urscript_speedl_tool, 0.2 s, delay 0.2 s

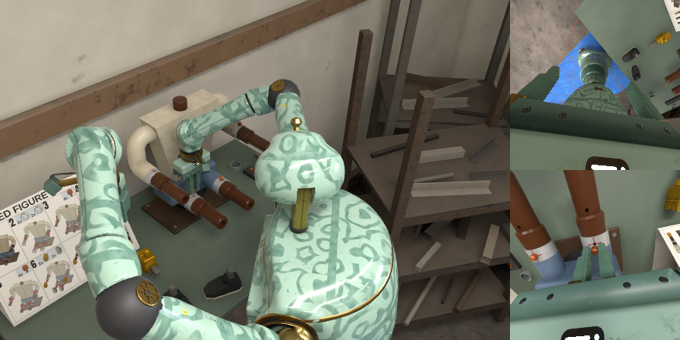R -166 1093 1312, 0 100 0, -69 0 -73, 12. L -260 756 754, 0 100 0, 15 0 99, 110. Base. Camera 1268, 1 61 79, 100 -2 0

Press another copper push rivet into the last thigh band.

speedl(in_tool([-0.001, -0.001, 0.021, 0.00, 0.00, 0.00]), a=5) # right
rq_move(240) # right
speedl(in_tool([0.000, 0.000, 0.000, 0.00, 0.00, 0.00]), a=5) # left
rq_move(0) # left
set_base([0.000, 0.000, 0.00])
